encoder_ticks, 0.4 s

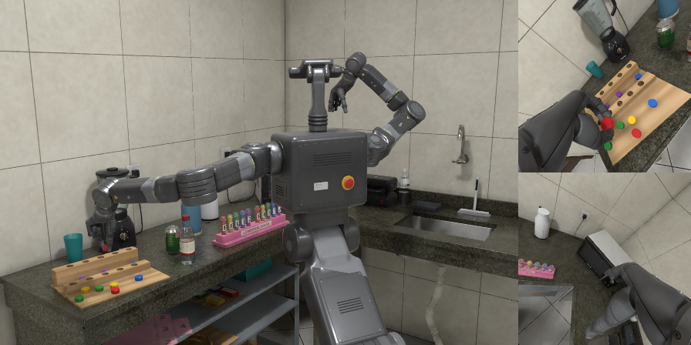R joints 126 63 -72 101 -88 106 -142, 390 -328 540, 0 0 -100, 100 0 0, 96, tips 15 -12 123, 21 106 124, 4 106 125, -13 107 122, -28 104 102. L joints 94 134 -101 95 108 -50 -37, 130 682 168, 0 1 -100, -98 -19 0, 19, tips 15 -30 124, 24 -63 125, 6 -64 125, -10 -40 58, -22 -40 52. Torso joints 327. Base. Camera -1383 804 681, 90 -39 -19, -40 -92 -1
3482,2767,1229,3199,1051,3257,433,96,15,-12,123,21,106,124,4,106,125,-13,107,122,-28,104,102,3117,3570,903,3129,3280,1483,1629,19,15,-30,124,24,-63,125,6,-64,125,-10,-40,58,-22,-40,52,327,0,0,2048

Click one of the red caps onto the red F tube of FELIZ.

3482,2767,1230,3199,1052,3257,433,96,15,-12,123,21,106,124,4,106,125,-13,107,122,-28,104,102,2998,3556,1021,3354,3177,1525,1916,4,16,-42,121,23,-57,124,6,-59,123,-10,-42,56,-21,-41,51,327,0,0,2048
